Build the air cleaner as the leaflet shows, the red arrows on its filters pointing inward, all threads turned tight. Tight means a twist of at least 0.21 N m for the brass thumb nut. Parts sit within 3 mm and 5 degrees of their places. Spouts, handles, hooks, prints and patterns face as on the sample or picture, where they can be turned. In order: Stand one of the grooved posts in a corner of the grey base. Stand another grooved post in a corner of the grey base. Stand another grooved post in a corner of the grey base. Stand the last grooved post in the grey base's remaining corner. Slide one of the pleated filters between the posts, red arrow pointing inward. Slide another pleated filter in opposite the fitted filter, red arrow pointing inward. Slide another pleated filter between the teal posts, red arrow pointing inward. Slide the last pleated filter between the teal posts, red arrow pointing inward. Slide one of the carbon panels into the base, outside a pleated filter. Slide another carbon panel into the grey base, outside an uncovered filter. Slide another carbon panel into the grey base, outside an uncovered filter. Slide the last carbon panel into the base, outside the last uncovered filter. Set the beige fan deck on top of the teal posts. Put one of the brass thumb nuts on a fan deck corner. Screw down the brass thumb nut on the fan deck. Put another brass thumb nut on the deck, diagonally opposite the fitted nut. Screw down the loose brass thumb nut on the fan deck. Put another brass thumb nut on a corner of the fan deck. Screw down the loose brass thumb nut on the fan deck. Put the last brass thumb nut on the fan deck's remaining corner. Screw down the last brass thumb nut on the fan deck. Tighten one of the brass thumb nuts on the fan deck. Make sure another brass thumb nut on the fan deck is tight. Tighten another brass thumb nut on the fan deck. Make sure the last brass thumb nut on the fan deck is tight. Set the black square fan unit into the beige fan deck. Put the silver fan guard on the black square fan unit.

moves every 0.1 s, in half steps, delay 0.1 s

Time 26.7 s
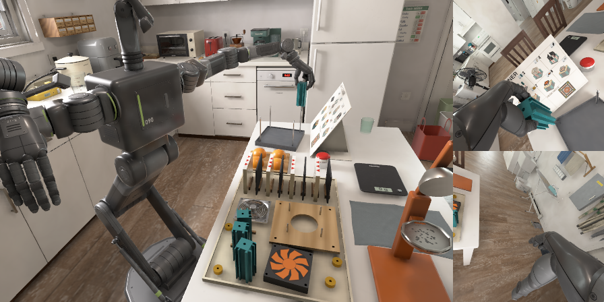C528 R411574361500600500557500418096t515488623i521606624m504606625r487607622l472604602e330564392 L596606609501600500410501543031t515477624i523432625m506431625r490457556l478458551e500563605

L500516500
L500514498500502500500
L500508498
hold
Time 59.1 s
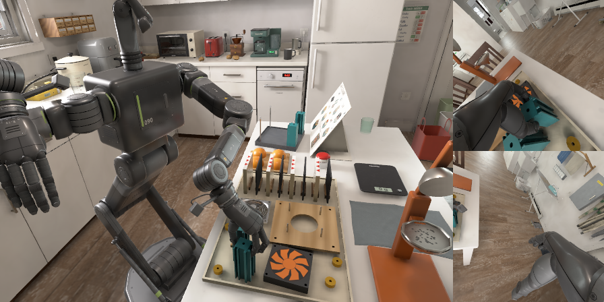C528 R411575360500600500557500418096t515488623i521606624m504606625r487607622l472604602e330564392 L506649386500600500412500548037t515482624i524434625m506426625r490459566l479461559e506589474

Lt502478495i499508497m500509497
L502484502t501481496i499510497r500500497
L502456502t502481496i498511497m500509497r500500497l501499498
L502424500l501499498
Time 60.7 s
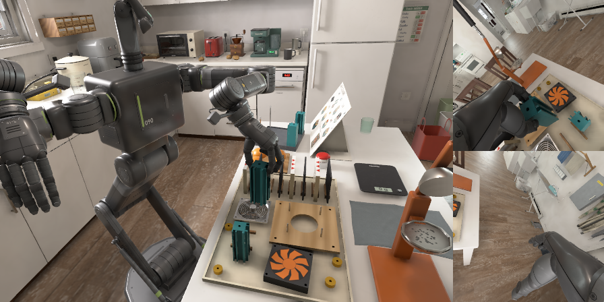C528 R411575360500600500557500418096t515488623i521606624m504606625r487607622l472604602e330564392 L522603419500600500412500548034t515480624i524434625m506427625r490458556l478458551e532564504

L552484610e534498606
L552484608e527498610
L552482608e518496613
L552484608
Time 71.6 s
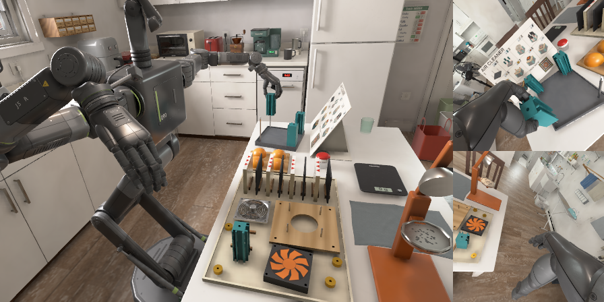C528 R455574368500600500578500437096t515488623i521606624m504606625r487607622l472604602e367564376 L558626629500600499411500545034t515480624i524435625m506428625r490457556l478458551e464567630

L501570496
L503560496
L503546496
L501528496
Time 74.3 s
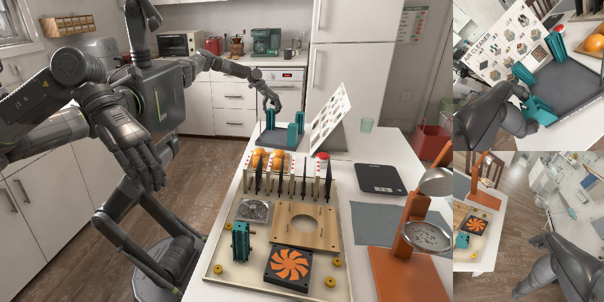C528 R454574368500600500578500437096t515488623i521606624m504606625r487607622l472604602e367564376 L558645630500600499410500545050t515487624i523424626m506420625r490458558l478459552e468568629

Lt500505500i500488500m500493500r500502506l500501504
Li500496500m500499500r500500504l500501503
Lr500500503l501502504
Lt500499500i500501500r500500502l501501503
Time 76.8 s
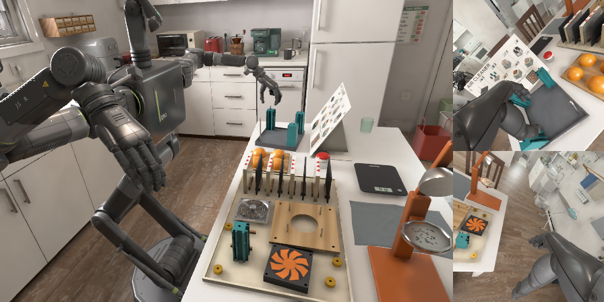C528 R455574368500600500578500437096t515488623i521606624m504606625r487607622l472604602e367564376 L551623604500600499415501553058t515490624i523417625m506416625r490460566l478461560e457565631

L475502388500522500500
L474502382500522500500
L472502383500522500500
L473502386500522500500
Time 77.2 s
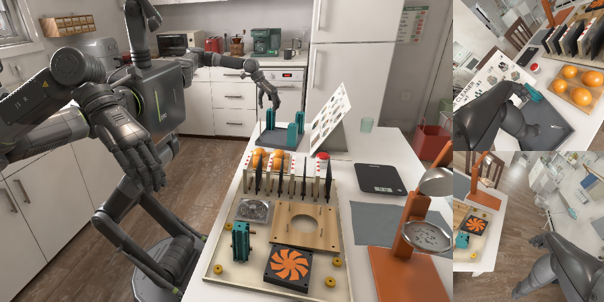C528 R454574368500600500578500437096t515488623i521606624m504606625r487607622l472604602e367564376 L545623578500600499425501566058t515490624i523417625m506416625r490460566l478461560e459564630

L473502388500522500500
L474504384500522500500
L474504384500522500500
L474502386500522502500
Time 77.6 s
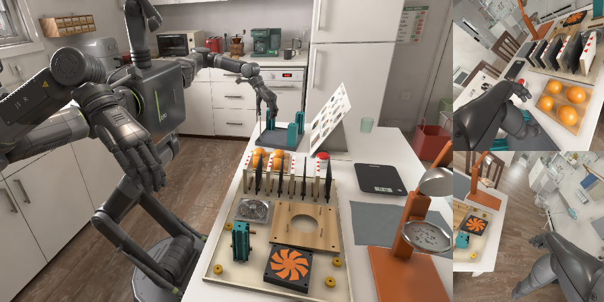C528 R454574368500600500578500437096t515488623i521606624m504606625r487607622l472604602e367564376 L540624558500600500435501576058t515490624i523417625m506416625r490460566l478461560e468565629

L474502386500522502500
L474504386498522500500
L474504386498522500500
L473502386500522500500e591516455
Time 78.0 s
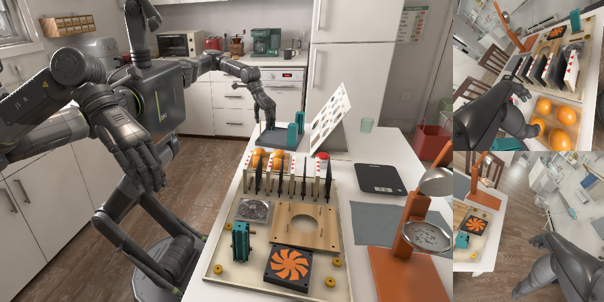C528 R454574368500600500578500437096t515488623i521606624m504606625r487607622l472604602e367564376 L534625535500600499447501585058t515490624i523417625m506416625r490460566l478461560e484569623

L474502386500520500500
L474502386500520500500
L473504388500522500500
L475502388500522500500
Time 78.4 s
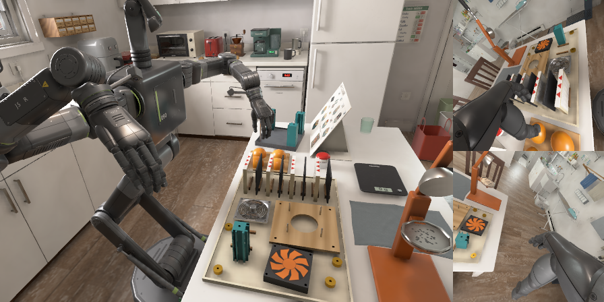C528 R454574368500600500578500437096t515488623i521606624m504606625r487607622l472604602e367564376 L527625509500600500463500593058t515490624i523417625m506416625r490460566l478461560e503573611

L475504388498522500500
L473504388498522500500e576514402
L473504388500522500500e571508397
L473502388500520500500e563510387
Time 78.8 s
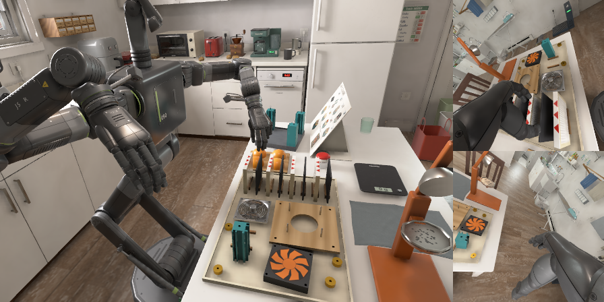C528 R454574368500600500578500437096t515488623i521606624m504606625r487607622l472604602e367564376 L522626486500600500477500597058t515490624i523417625m506416625r490460566l478461560e519576591

L473502388500520500500e553510385
L473502390498522500500e542506388
L473502388498522500500e533508382
L473504390498522500500e523510382
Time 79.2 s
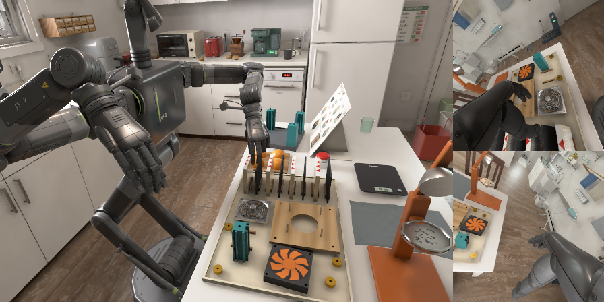C528 R455575367500600500578500437096t515488623i521606624m504606625r487607622l472604602e367564376 L517627465500600500490500600058t515490624i523417625m506416625r490460566l478461560e529577567

L473500388498522500500e515506381
L472502392500520500500
L473502390500520500500
L473502388498522498500
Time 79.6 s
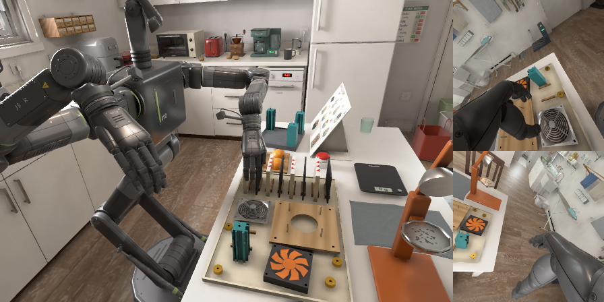C528 R455575367500600500578500437096t515488623i521606624m504606625r487607622l472604602e367564375 L511628442500600501505499600058t515490624i523417625m506416625r490460566l478461560e530579543

L473502390498520500500
L473504390498520500500
L472508392498516500500e463504390
L474512392498512500500e454502392
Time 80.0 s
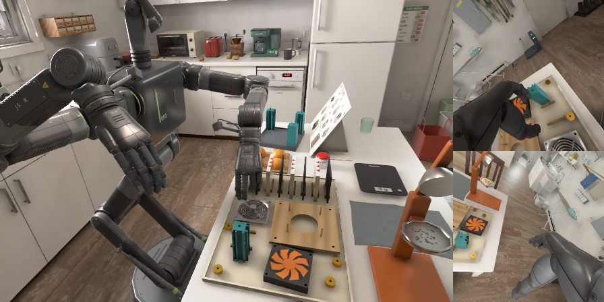C528 R455574367500600500578500437096t515488623i521606624m504606625r487607622l472604602e367564375 L505629419500600501519499598058t515490624i523417625m506416625r490460566l478461560e525580519

L477520402498508500500
L480530417
L488536451498502498500
L497536481
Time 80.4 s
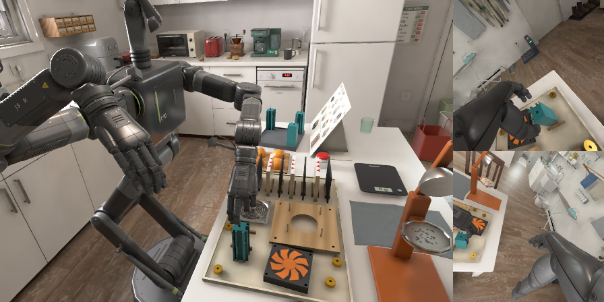C528 R454575367500600500578500437096t515488623i521606624m504606625r487607622l472604602e367564375 L501635402500600500524500597058t515490624i523417625m506416625r490460566l478461560e515583503

L504524499
hold
hold
L500498502
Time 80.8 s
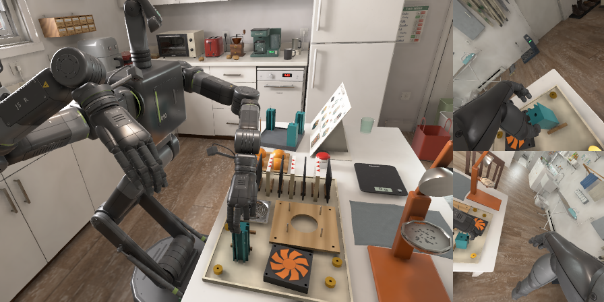C528 R455574368500600500578500437096t515488623i521606624m504606625r487607622l472604602e367564375 L501638401501600500524500597058t515490624i523417625m506416625r490460566l478461560e514585502

hold
hold
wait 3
L501498504
hold
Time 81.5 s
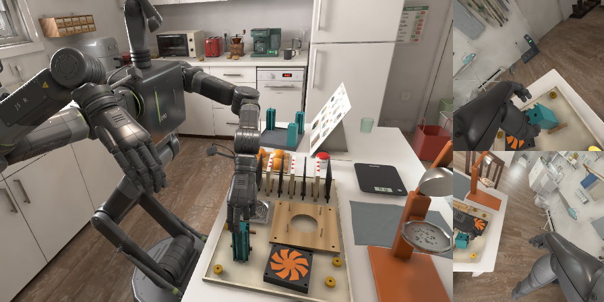C528 R455575367500600500578500437096t515488623i521606624m504606625r487607622l472604602e367564375 L501638401501600500523500597058t515490624i523417625m506416625r490460566l478461560e514585502

L501498504
hold
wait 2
L500514502
L500532502500500502500
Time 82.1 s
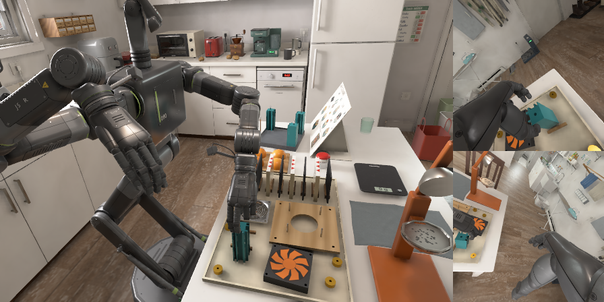C528 R455575367500600500578500437096t515488623i521606624m504606625r487607622l472604602e367564375 L501638402501600500523500597058t515490624i523417625m506416625r490460566l478461560e514585503

L502544502
L502544502
L500536502
L500526502
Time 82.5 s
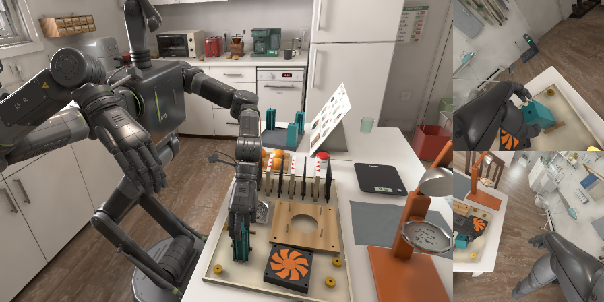C528 R455575367500600500578500437096t515488623i521606624m504606625r487607622l472604602e367564375 L501647402500600500523500597058t515490624i523417625m506416625r490460566l478461560e513591502

L500512502
L502504502
hold
hold
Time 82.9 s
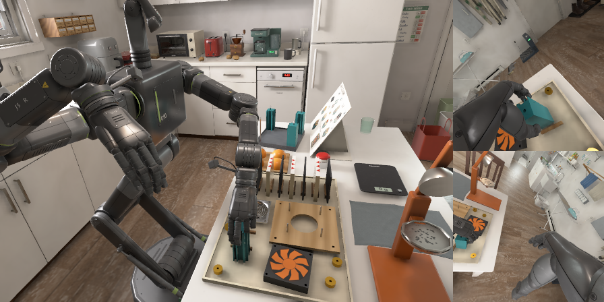C528 R455575367500600500578500437096t515488623i521606624m504606625r487607622l472604602e367564375 L501649402500600500523500597058t515490624i523417625m506416625r490460566l478461560e512592502

L500498502
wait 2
Lt500495500i500505500m500505500
hold
Lt500495500i500505500m500505500
Lt500496500i500505500m500505500
Lt500496500i500505500m500505500
